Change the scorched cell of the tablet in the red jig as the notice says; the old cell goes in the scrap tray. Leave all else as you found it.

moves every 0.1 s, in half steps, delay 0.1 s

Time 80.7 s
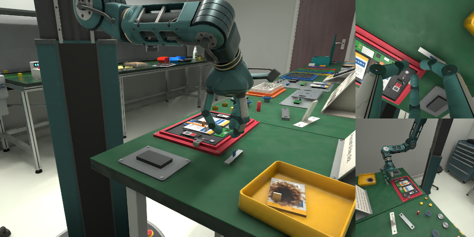C518 R533552374509599512441515421026t500478652i518510652m481511652e462487388

R506512474
hold
R501502498
hold
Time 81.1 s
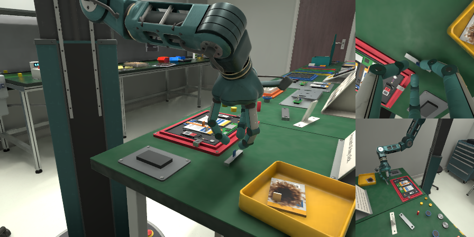C518 R535554367510599514441517421026t500478652i518511652m481511652e467484382

hold
R500506500501502498500
R500514500
R500522500
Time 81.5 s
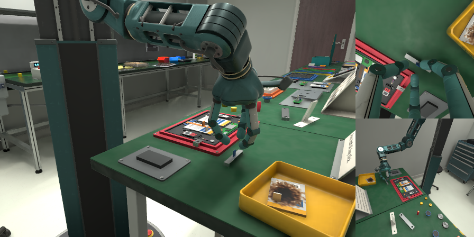C518 R535554367510598514441517421026t500478652i518511652m481511652e467484382

R500524500
R500520500
R500514500
R500508500
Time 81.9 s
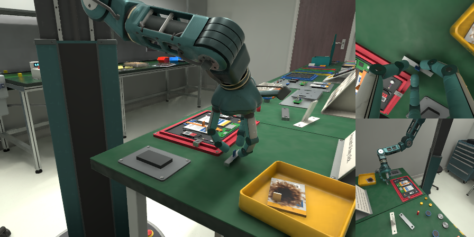C518 R535559367511598514441518422026t500478652i518511652m481511652e468483381

hold
hold
Rt500502500i496498500m504498500
hold
hold
